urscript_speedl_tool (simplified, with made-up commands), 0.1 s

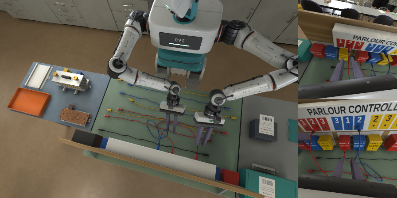R 22 946 164, -8 69 -72, -94 18 28, 26. L 163 870 85, -23 70 -67, -97 -24 8, 27. Base. Camera 1096, -10 93 36, 99 11 0

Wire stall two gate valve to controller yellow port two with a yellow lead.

right: speedl(in_tool([-0.006, 0.140, -0.189, -0.34, 0.03, 0.32]), a=5)
right: rq_move(197)
left: speedl(in_tool([-0.086, -0.050, -0.031, 0.55, 0.08, -0.40]), a=5)
left: rq_move(194)
set_base([0.000, 0.000, 0.00])
